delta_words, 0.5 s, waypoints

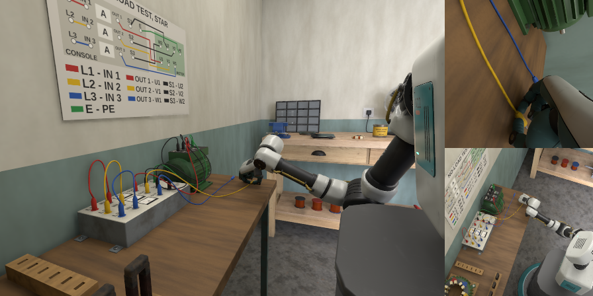R 120 307 888, 25 87 43, -86 -1 51, 0, tips 17 35 105, 19 58 106, 6 43 71, -10 40 63, -21 40 57. Base. Camera 306, 0 17 99, 100 2 0

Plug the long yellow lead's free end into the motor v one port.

R left 29 up 65 near 6 tipnear 7 cw 4 tipleft 8 close 1t501507497i501492498m500500494r500500495l500500496 B500500500
